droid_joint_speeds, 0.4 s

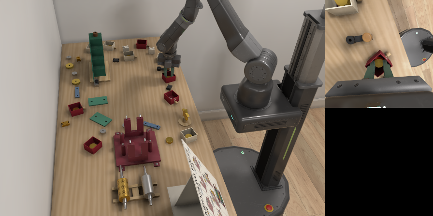R joints 36 50 98 0 32 77, 386 -314 27, -1 0 -100, -93 38 0, 22. Torso joints 487. Base. Camera 703 1091 1097, -15 -73 -67, -98 18 2

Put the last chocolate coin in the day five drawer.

[0.00, -0.05, 0.01, 0.00, 0.04, 0.00, 0.80, 0.000, 0.000, 0.000, 0.000]
